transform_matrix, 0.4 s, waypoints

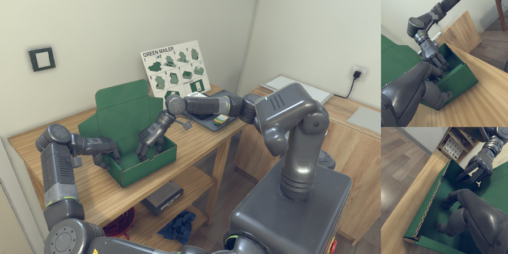R 559 -43 881, 4 1 -100, 16 99 2, 41, tips 15 19 124, 24 75 125, 6 75 125, -10 41 67, -21 39 60. L 591 103 911, -5 -27 -96, 19 94 -28, 6, tips 17 -29 123, 25 -51 124, 2 -50 123, -10 -44 56, -22 -42 51. Base. Camera 10 451 1531, 50 -66 -56, -75 -65 9
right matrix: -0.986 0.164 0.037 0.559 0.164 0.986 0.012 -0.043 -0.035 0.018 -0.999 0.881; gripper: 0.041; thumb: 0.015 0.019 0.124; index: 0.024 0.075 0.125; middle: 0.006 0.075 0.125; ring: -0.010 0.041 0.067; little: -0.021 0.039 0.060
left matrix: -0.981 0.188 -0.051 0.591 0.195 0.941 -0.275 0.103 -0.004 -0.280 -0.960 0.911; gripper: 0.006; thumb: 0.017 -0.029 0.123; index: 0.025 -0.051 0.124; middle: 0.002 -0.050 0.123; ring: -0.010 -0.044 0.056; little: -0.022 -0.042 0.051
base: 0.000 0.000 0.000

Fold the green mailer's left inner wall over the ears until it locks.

right matrix: -0.986 0.164 0.036 0.559 0.165 0.986 0.014 -0.043 -0.033 0.019 -0.999 0.879; gripper: 0.043; thumb: 0.015 0.018 0.124; index: 0.024 0.076 0.125; middle: 0.006 0.076 0.125; ring: -0.010 0.041 0.066
left matrix: -0.981 0.186 -0.059 0.590 0.195 0.940 -0.280 0.103 0.003 -0.287 -0.958 0.902; gripper: 0.000; thumb: 0.012 -0.037 0.121; index: 0.022 -0.048 0.122; middle: 0.006 -0.051 0.123; ring: -0.010 -0.043 0.056; little: -0.021 -0.042 0.051
